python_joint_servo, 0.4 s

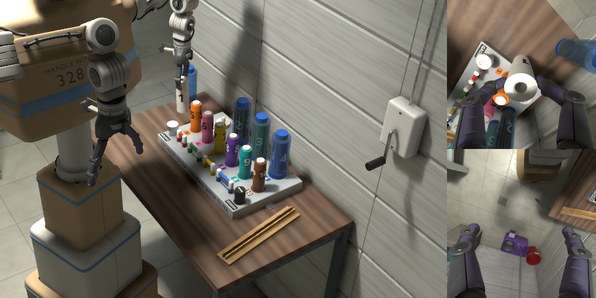R joints 125 22 -103 102 -84 31 79, 367 -180 505, 0 0 -100, 0 100 0, 126, tips 0 -74 146, 0 74 147. L joints -42 101 -80 111 33 -10 19, -64 555 194, 0 0 -100, -39 92 1, 38, tips 0 27 145, 0 -28 146. Torso joints 699. Base. Camera 1197 -938 1410, -46 64 -61, 80 61 4
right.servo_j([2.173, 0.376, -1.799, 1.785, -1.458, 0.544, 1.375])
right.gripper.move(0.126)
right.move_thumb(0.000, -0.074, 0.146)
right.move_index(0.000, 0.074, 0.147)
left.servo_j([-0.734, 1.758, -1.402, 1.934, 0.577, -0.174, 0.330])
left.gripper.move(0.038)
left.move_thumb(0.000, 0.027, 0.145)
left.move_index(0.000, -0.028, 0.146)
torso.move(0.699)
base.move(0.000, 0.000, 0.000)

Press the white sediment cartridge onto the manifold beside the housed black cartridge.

right.servo_j([2.173, 0.377, -1.798, 1.787, -1.458, 0.544, 1.377])
left.servo_j([-0.642, 1.898, -1.187, 1.850, 0.273, -0.016, 0.523])
left.gripper.move(0.023)
left.move_thumb(0.000, 0.009, 0.139)
left.move_index(0.000, 0.000, 0.136)
